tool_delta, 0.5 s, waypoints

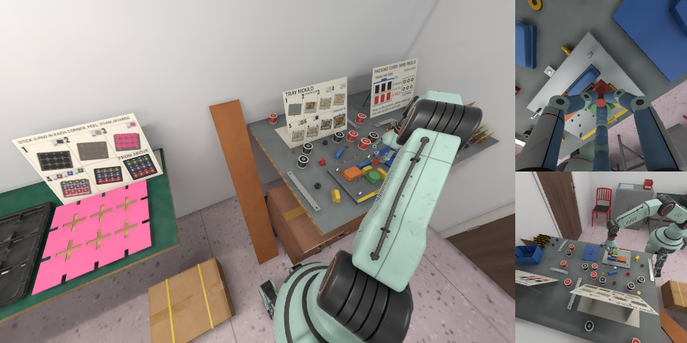R 580 596 553, 0 100 0, 65 -1 -76, 13, tips 0 -14 146, 11 7 146, -14 9 146. Base. Head -25 52. Camera 1521, 0 79 62, 100 0 0

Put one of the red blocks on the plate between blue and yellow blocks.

R500500510502498501487t500510495i491496495m513492493 B500500500 E500499
